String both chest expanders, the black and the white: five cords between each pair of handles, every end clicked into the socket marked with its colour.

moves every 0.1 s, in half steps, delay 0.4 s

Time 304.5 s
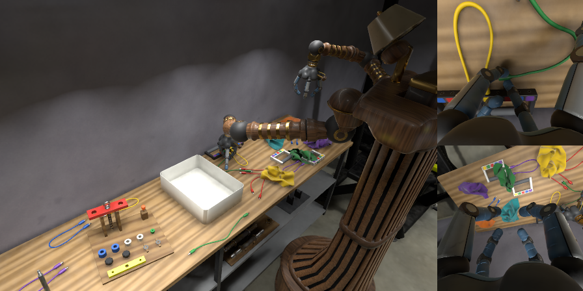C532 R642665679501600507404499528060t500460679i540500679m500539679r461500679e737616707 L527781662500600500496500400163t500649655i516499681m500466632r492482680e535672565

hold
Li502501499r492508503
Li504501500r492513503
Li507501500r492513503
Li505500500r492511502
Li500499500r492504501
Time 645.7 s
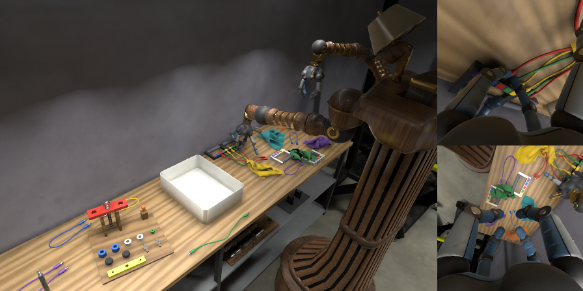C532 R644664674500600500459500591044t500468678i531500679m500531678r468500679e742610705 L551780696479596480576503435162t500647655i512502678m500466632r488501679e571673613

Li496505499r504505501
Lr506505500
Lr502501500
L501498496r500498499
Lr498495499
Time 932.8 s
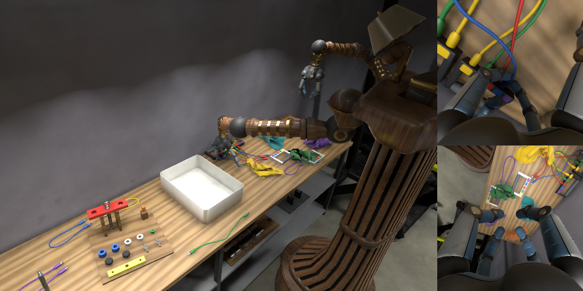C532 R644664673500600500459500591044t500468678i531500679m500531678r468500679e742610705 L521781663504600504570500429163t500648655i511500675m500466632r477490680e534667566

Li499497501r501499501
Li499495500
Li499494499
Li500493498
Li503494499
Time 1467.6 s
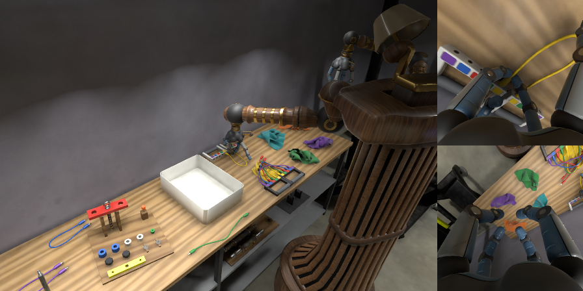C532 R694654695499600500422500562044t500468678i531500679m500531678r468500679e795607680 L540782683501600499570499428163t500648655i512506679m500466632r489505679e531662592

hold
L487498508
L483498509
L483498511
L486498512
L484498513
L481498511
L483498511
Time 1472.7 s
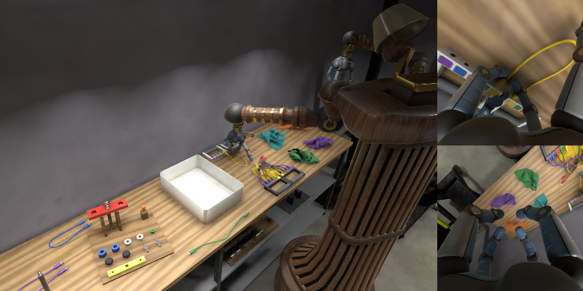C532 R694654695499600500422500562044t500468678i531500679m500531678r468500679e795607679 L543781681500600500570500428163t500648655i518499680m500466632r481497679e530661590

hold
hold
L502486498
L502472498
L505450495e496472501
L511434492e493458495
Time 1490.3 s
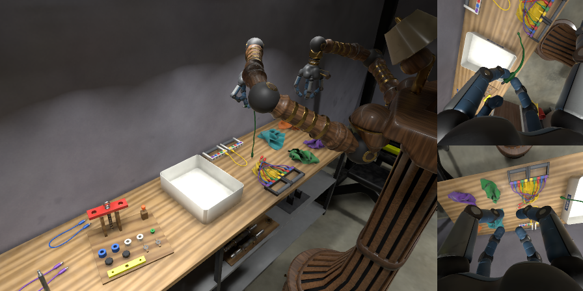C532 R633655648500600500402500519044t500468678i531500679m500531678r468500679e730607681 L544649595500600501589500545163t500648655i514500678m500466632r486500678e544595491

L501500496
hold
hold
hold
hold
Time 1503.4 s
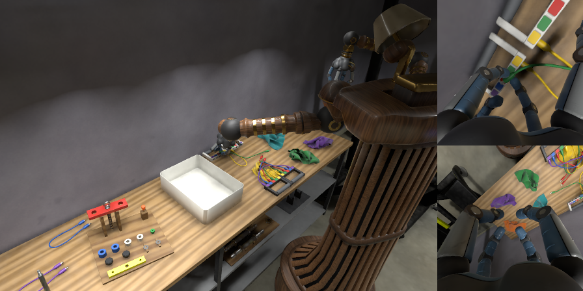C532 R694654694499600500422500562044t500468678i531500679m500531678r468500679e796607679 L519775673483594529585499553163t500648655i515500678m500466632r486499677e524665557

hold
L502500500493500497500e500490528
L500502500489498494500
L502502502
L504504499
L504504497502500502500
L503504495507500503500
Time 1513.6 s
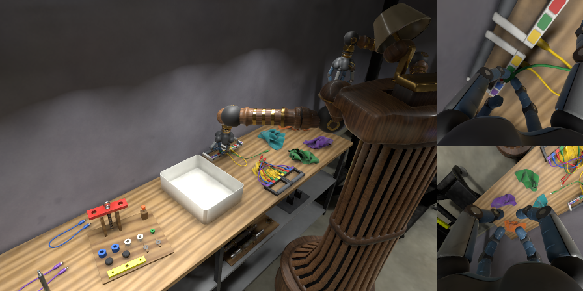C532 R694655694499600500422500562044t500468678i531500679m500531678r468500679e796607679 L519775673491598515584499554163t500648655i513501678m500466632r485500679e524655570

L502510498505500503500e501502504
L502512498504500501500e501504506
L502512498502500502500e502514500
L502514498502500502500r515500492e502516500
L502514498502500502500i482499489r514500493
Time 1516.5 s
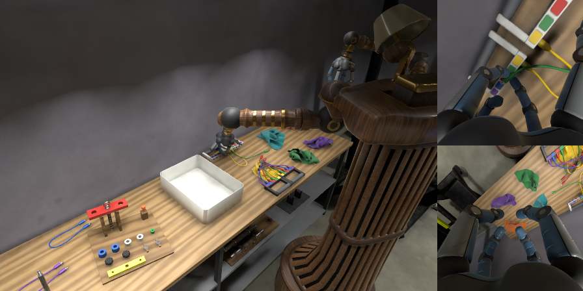C532 R694655694499600500422500562044t500468678i531500679m500531678r468500679e796607678 L519775673487597522584499555163t500648655i515501678m500466632r487499677e523655566

L506498497500510500500
L507498495498520500500e501496504
L509496493496528501500e501492504
L511494492496534501500e500492502
L513496492498536500500e499492506
L513496492498536500500
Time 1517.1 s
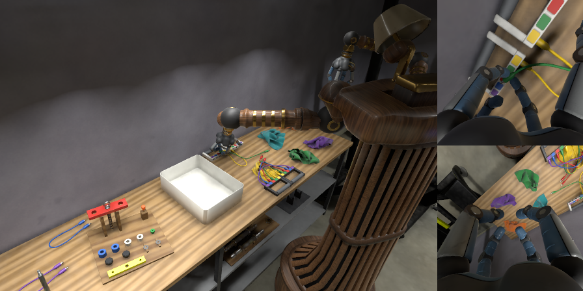C532 R694655694499600500422500562044t500468678i531500679m500531678r468500679e796607678 L519775672488597523586499550163t500648655i515501678m500466632r487500677e523655565

L513496490496536501500
L513496490496536501500
L513498492496536501500
L513496492496536499500e502500512
L513496492496538499500e502496512
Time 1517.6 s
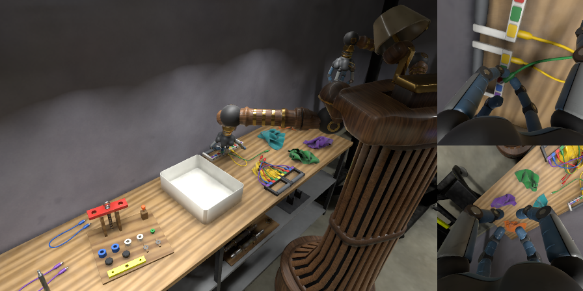C532 R694655694499600500422500562044t500468678i531500679m500531678r468500679e796608678 L522774670494597523598501519163t500648655i515501678m500466632r487500677e523652565

L513496492496538501500
L513498492496536501500
L513496492496536501500
L513496490496536501500
L513496492496536501500
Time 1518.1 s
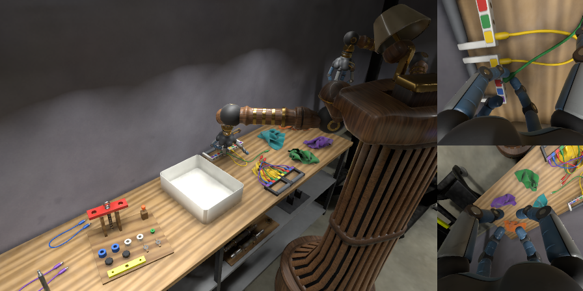C532 R694655694499600500422500562044t500468678i531500679m500531678r468500679e796607678 L525774668502598520599501483163t500648655i515501678m500466632r487500677e523650564

L513496492496536501500e502502516
L513500492496534501500e503502518
L509510495498526500500e504514514
L507522495498518500500e505522518
L503526495
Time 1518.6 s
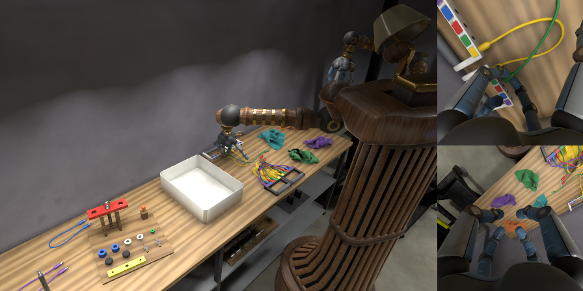C532 R694655694499600500422500562044t500468678i531500679m500531678r468500679e796607678 L529774666508599515586501449163t500648655i515501678m500466632r487500677e523652565

L504522497500502500500
L502510500
hold
hold
hold
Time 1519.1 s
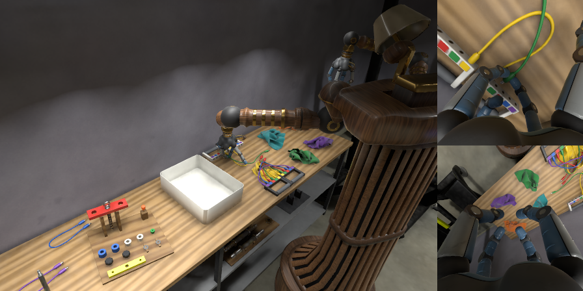C532 R694655694499600500422500562044t500468678i531500679m500531678r468500679e796608678 L530779665510599511576500434163t500648655i515501678m500466632r487500677e524654567

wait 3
L498498500503504495500
L492500501509506493500
L484502504513508490500
L483500507512510488500
L489500506507506493500
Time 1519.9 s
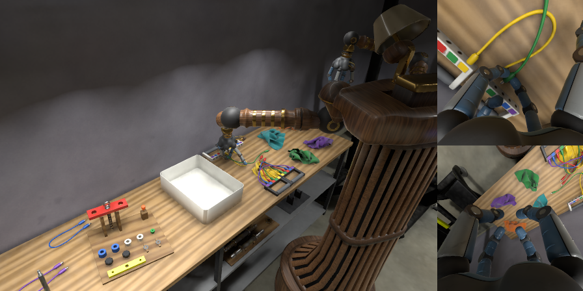C532 R694655694499600500422500562044t500468678i531500679m500531678r468500679e796607678 L530780665510599511575500434163t500648655i515501678m500466632r487500677e524656567

L493500505504502497500
hold
hold
hold
hold
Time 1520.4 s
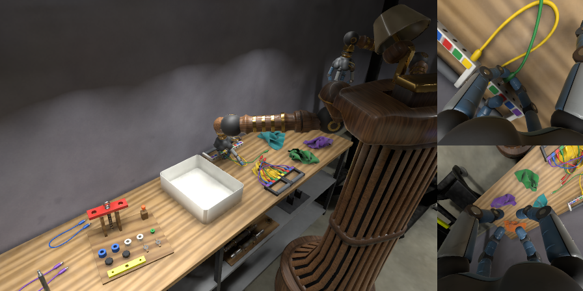C532 R694654694499600500422500562044t500468678i531500679m500531678r468500679e796607678 L527781667520596518571499429163t500648655i515501678m500466632r487500677e524663562

L502498500
hold
hold
hold
L502496500500502500500
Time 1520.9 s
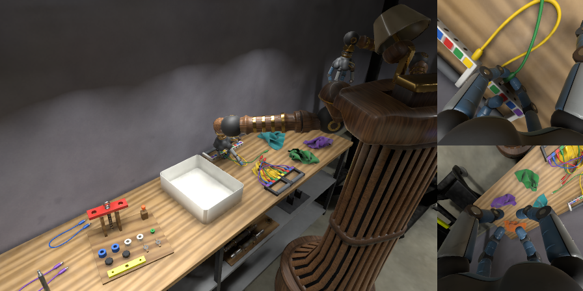C532 R694655694499600500422500562044t500468678i531500679m500531678r468500679e796607678 L526781667520596519570499429163t500648655i515501678m500466632r487500677e524664562

L502496500500506502500
L502498500
L502498500
hold
hold
hold
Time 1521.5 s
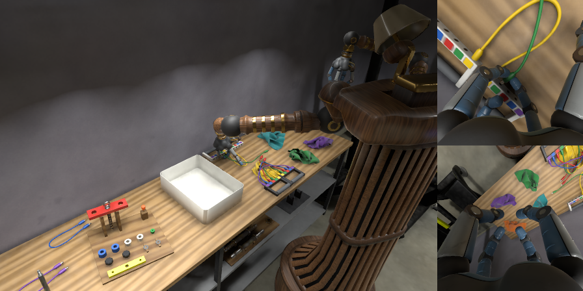C532 R694655694499600500422500562044t500468678i531500679m500531678r468500679e796607678 L526781668520596519569500427163t500648655i515501678m500466632r487500677e524664563

L500496500
L498496502
L498498502
L498498502
hold
L500496502
hold
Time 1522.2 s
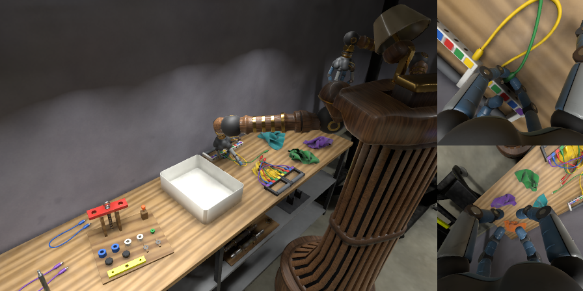C532 R694655694499600500422500562044t500468678i531500679m500531678r468500679e796607678 L526781668520596518569500427163t500648655i515501678m500466632r487500677e524664563

L500498500e502500514
hold
L502496500
hold
hold
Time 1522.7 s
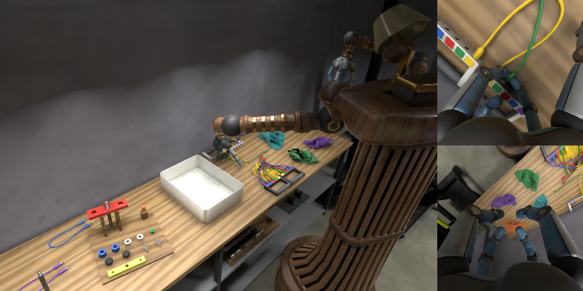C532 R694655694499600500422500562044t500468678i531500679m500531678r468500679e796607678 L525781669520596518569500427163t500648655i515501678m500466632r487501677e525664564

hold
hold
L500498500
L496498501500502500500
L496498503
L497498505
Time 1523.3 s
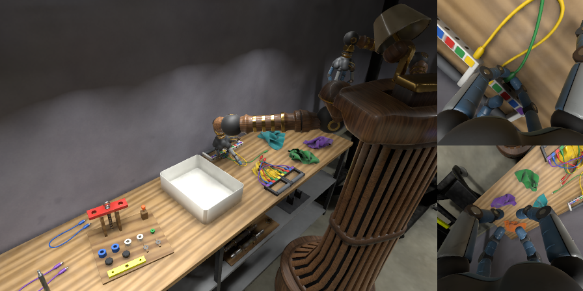C532 R694655694499600500422500562044t500468678i531500679m500531678r468500679e796607678 L525781669520596518569500427163t500648655i515502678m500466632r487501677e524663564

hold
hold
hold
hold
hold
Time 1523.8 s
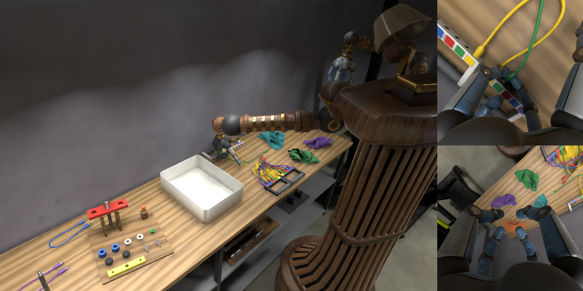C532 R694655694499600500422500562044t500468678i531500679m500531678r468500679e796607678 L524781669520596518568499426163t500648655i515504678m500466632r487503677e525664565

hold
hold
L498496502
L496496503502498500500
L497496505
L497498505
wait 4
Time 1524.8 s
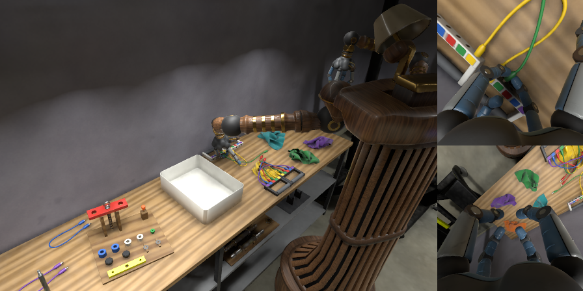C532 R694655694499600500422500562044t500468678i531500679m500531678r468500679e796607679 L524781670521596519568500427163t500648655i515504678m500466632r487503677e525665565

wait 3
L497496505500498502500
hold
L497496505
hold
hold
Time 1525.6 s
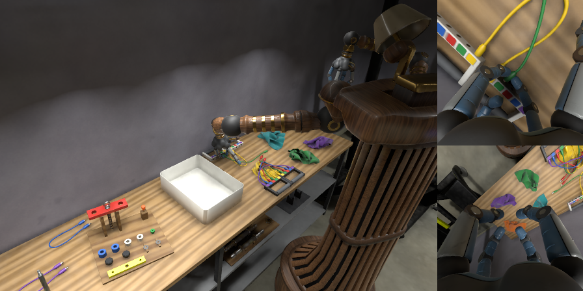C532 R694655694499600500422500562044t500468678i531500679m500531678r468500679e796607679 L523781670521596519569499427163t500648655i515504678m500466632r487503677e525665565

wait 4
L502498498
L505496495
hold
L502496498
hold
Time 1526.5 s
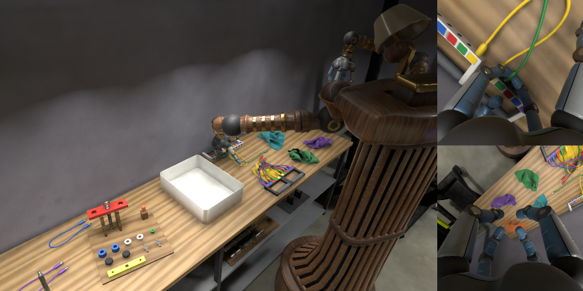C532 R694655694499600500422500562044t500468678i531500679m500531678r468500679e796607679 L523781671520596519569500428163t500648655i515505678m500466632r487505677e525665566

hold
Li503496501r493500500
Li505494501r492500501
Li506492501r492500500
Li507492501r494500500
Li505496502r500500499
Li502502502r502500500
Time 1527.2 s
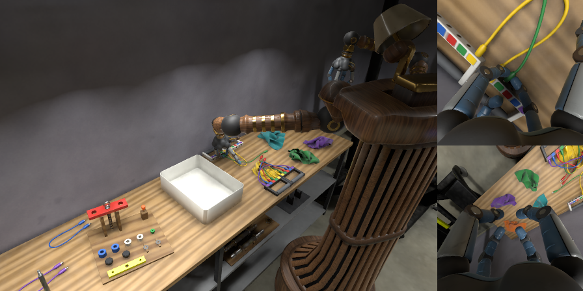C532 R694655694499600500422500562044t500468678i531500679m500531678r468500679e796607678 L524781670520596519569500428163t500648655i516502679m500466632r486502677e525664565

Li498509501r503500500
Li495513500
Li492513498
Li490510497r501500500
Li491502496
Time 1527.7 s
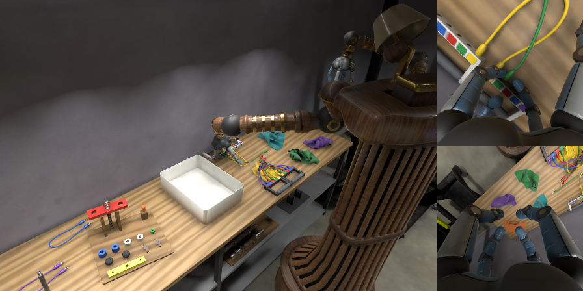C532 R694655694499600500422500562044t500468678i531500679m500531678r468500679e796607679 L523781670520596519569500428163t500648655i521494680m500466632r480502677e525664565

Li495493496
Li505487500
Li508487501r501500500
Li509487501r502500499
L506498497i511490502r501500500
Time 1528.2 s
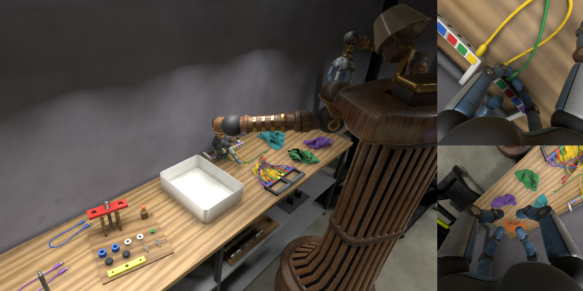C532 R694655694499600500422500562044t500468678i531500679m500531678r468500679e796607678 L524781670520596519569500428163t500648655i512510678m500466632r482502677e525664565

L511498492i509497503
L514498488498500502500i505507504
L516498485495500505500i494513501
L517498489489498510500i492513500e500474528
L517500493484498516500i491513499e502460556
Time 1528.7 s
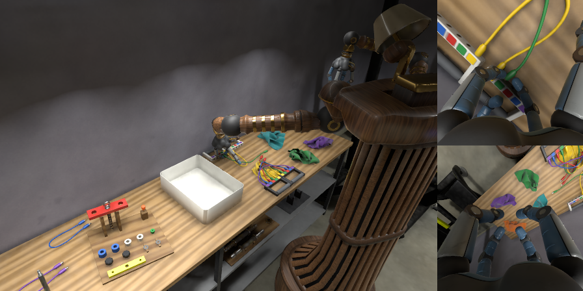C532 R694655694499600500422500562044t500468678i531500679m500531678r468500679e796607678 L524781670520596519569500428163t500648655i520491678m500466632r483502677e525664564

L514500498483500519500i489510496e507464560
L510500499484500516500i491504495
L506498497488500512500i497495497
Li506487501
Li508488501
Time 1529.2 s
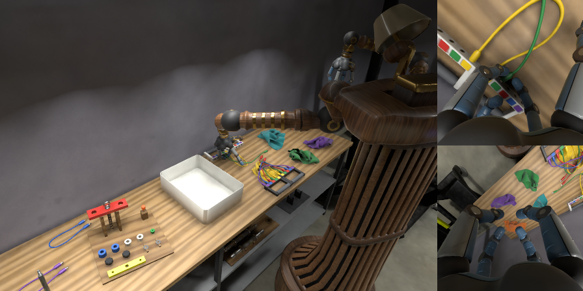C532 R694654694499600500422500562044t500468678i531500679m500531678r468500679e796607678 L527781667512599512570500428163t500648655i518504680m500466632r483502677e524658569

Li509487501
Li510489501
Li509494503
Li504503504
Li495510501
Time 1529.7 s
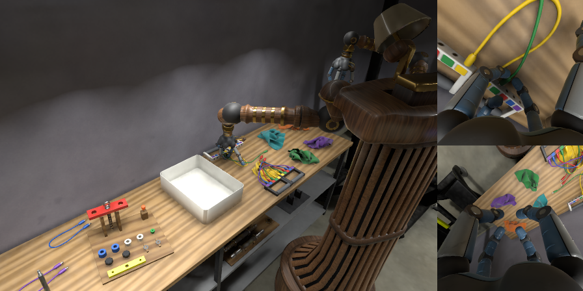C532 R694655694499600500422500562044t500468678i531500679m500531678r468500679e796607679 L528781666504600503570500428163t500648655i515499678m500466632r483502677e525654576

Li492513500
Li492513499
Li491511497
Li494504498
Li501495499
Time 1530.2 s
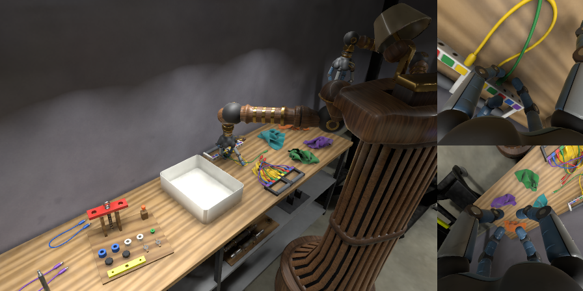C532 R694655694499600500422500562044t500468678i531500679m500531678r468500679e796607679 L528781666504600503570500428163t500648655i522495680m500466632r483502677e525654576

L506498497i504491501r500499501
L508498497500502502500i505492501
L510496497i504495501
L512496498500504500500r500499501
L508498499i502500500
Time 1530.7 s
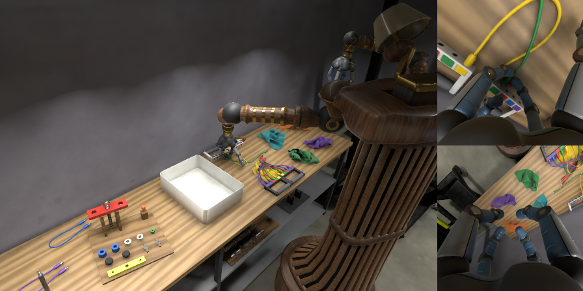C532 R694655694499600500422500562044t500468678i531500679m500531678r468500679e796607679 L528781666504600503570500428163t500648655i512508678m500466632r483502677e525654576

hold
hold
Li492501499r508500499
hold
Li491500498r509500498
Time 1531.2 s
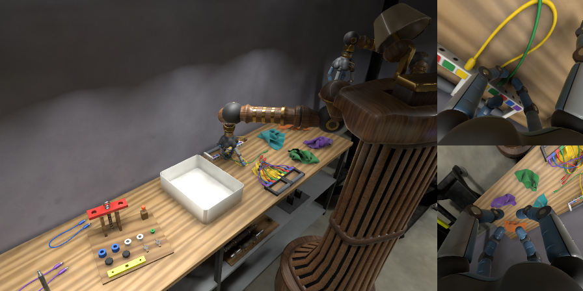C532 R694655694499600500422500562044t500468678i531500679m500531678r468500679e796607679 L530781666504600503568500427163t500648655i516499678m500466632r482501679e525653576

Li490500497r508500497
L502498498i489499495
Li487499494r513499493
Li484499490r516499491
Li483499490r517499490
hold
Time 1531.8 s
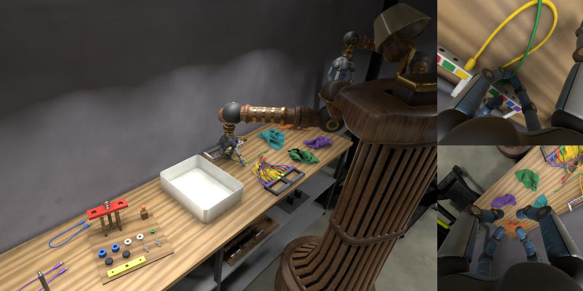C532 R694655694499600500422500562044t500468678i531500679m500531678r468500679e796607679 L530781666504600503568500427163t500648655i511500679m500466632r488500679e525653576

hold
Li483500490
L502498500
L501498504
L497498508502498500500
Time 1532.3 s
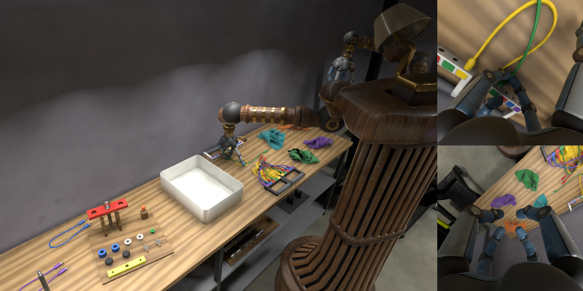C532 R694655694499600500422500562044t500468678i531500679m500531678r468500679e796607679 L530781666504600503568500427163t500648655i510499679m500466632r488500679e525653576

L497498508
L497498508
L497498508
Li494499496r509499495
L499498504502500500500i493497495r515497491
Li492495494r517495490
